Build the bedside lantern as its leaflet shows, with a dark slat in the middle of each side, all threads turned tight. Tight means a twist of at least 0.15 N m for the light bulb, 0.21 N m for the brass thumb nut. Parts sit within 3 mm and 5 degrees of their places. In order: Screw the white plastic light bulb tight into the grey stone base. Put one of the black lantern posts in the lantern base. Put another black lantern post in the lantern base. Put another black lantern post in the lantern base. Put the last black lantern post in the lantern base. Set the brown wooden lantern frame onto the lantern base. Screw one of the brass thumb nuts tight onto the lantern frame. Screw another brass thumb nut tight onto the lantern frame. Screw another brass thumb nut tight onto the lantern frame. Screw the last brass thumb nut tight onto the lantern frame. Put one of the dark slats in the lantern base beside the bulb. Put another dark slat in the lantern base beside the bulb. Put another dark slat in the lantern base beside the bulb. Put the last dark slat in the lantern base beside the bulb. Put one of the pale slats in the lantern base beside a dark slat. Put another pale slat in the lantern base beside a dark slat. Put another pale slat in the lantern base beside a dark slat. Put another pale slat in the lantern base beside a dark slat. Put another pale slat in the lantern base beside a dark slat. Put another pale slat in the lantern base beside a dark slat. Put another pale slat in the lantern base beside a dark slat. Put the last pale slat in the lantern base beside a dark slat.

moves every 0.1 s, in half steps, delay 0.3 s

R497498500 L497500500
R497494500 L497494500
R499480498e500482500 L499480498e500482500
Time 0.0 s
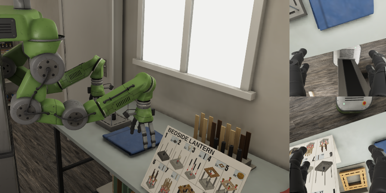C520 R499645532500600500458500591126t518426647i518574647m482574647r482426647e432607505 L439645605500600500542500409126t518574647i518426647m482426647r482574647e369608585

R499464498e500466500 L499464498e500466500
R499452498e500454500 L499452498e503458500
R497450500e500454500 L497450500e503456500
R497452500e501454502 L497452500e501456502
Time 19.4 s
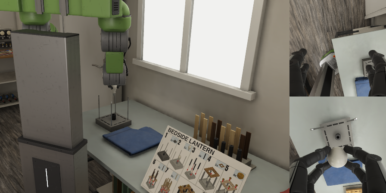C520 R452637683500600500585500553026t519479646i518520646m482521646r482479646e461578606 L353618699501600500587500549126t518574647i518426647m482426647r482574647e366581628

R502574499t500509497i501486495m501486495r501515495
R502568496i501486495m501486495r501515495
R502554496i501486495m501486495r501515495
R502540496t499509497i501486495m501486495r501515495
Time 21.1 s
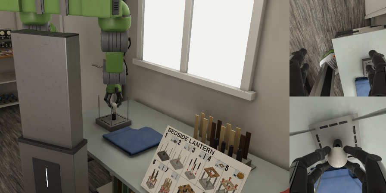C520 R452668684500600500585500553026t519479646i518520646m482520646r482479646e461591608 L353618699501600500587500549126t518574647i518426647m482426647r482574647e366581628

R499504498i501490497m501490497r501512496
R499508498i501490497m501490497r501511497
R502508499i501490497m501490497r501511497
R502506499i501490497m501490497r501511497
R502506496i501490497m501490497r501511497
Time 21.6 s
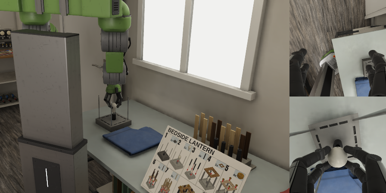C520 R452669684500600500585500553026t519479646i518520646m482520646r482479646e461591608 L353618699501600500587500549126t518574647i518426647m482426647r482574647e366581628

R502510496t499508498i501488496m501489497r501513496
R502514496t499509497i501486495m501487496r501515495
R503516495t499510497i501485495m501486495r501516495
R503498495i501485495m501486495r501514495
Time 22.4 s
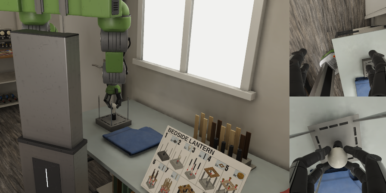C520 R452670684500600500585500553025t518479646i518520646m482519646r482480646e460591609 L353618699501600500587500549126t518574647i518426647m482426647r482574647e366581628

Ri501485495m501487496r501514496
R502500496t499505498i501491497m501493498r501508497
R502502496i501492497m501494498r501508497
R502504496i501492497m501494498r501507497
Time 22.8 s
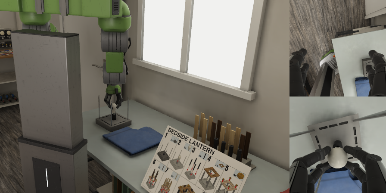C520 R452670684500600500585500553025t518479646i518520646m482519646r482480646e460591609 L353618699501600500587500549126t518574647i518426647m482426647r482574647e366581628

R502506496t500507498i501489496m501491497r501510497
Rt500510497i501485495m501487496r501514496
Rt500512496i501482493m501484494r501517494
R503502495i501482493m501484494r501517494
R503500495i501483494m501485495r501516494
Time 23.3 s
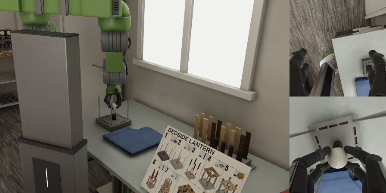C520 R452670684500600500585500553026t518479646i518520646m482520645r482480645e460591609 L353618699501600500587500549126t518574647i518426647m482426647r482574647e366581628

R503502497t499511496i501483494m501485495r501516494
R502500496i501483494m501485495r501515494
R500498494t499510496i501484494m501486495r501515495
Ri501484494m502486495r502515495
R499498498t499506498i502489497m502491497r502509497
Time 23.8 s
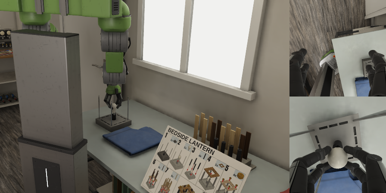C520 R452670684500600500585500553025t519480645i518520645m482519645r482481645e461591608 L353618699501600500587500549126t518574647i518426647m482426647r482574647e366581628

R498496501t499507498i502488496m502491497r502510497
R498500501i502488496m502490497r502510497
R499504498i502487496m502490497r502511497
R500504497i502487496m502490497r502511497
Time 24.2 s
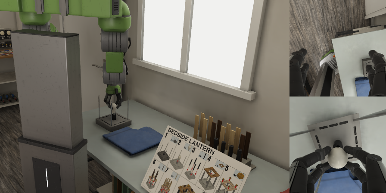C520 R452670684500600500585500553025t519479645i518520645m482519645r482481645e460591608 L353618699501600500587500549126t518574647i518426647m482426647r482574647e366581628

R502506496t500509497i502486495m502488496r502513496
Rt500511496i502484494m502486495r502514495
R503508495t500512496i502482494m502485495r502516495
Ri502482493m502485495r502516494
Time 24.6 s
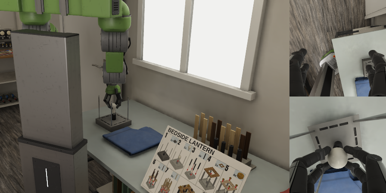C520 R451670684500600500585500553025t518479646i518520646m482519645r482480645e460591609 L353618699501600500587500549126t518574647i518426647m482426647r482574647e366581628

R503506495i502482494m502485495r502516495
Rt499511496i502483494m502485495r502515495
Ri502483494m502486495r502515495
Ri502483494m502486495r502515495
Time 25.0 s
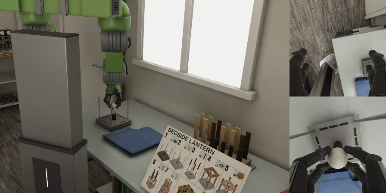C520 R451671684500600500585500553025t519480645i518520645m482519645r482481645e460591609 L353618699501600500587500549126t518574647i518426647m482426647r482574647e366581628

R502504496i502483494m502486495r502515495
R503502495i502483494m502486495r502515495
Ri502483494m502486496r502515495
Ri502483494m502486496r502515495
R500500494499500498500i502483494m502486495r502515495
Ri502483494m502486495r502515495
Ri502483494m502486495r502515495
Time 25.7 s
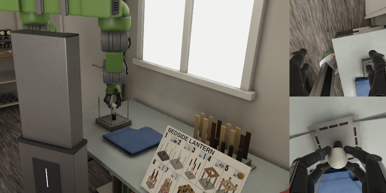C520 R452671684500600500585500553025t519480645i518520645m482519645r482481645e460591609 L353618699501600500587500549126t518574647i518426647m482426647r482574647e366581628

R499498498i502483494m502486495r502515495
R498498501i502483494m502486495r502515495
R500502500t499509497i502486495m502489496r502512496
Rt499507498i502489497m502492498r502509498
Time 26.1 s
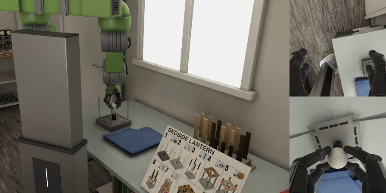C520 R452670684501600500585500553025t519480645i518520645m482519645r482481645e460591609 L353618699501600500587500549126t518574647i518426647m482426647r482574647e366581628

R502504496i502487496m502491497r502510497
Rt499509497i502485495m502488497r502512496
Rt499510496i502483494m502487496r502514495
R503504495t499511496i502483494m502486496r502514495
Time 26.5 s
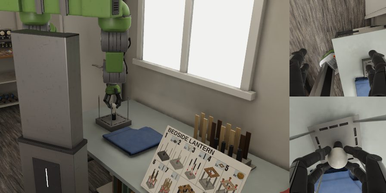C520 R451671685501600499585500553025t519479646i518520646m482519645r482481645e460591610 L353618699501600500587500549126t518574647i518426647m482426647r482574647e366581628

R505502496i502484494m502486495r502514495
R506502498i502484494m502486495r502514495
R505500496i502483494m502486495r502514495
R506498495i502483494m502486496r502514496
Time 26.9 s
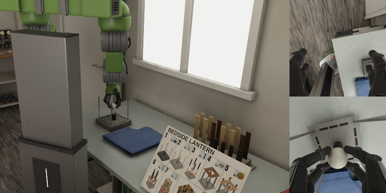C520 R451671685501600500585500553025t518480645i518520646m482519645r482481645e460591610 L353618699501600500587500549126t518574647i518426647m482426647r482574647e366581628

R506500495i502484494m502486496r502514496
R505504496t499507498i502489497m502492498r502508498
R502504499t499508497i502488496m502490497r502510497
Rt499509497i502486495m502489496r502512496
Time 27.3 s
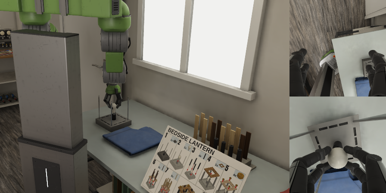C520 R452670685501600499585500553025t518480645i518520646m482519645r482481645e460591610 L353618699501600500587500549126t518574647i518426647m482426647r482574647e366581628

R502504496t499510497i502484494m502487496r502513496
R505500493i502484494m502487496r502513496
R505502493i502484494m502488496r502513496
R502500493i502485495m502488496r502513496
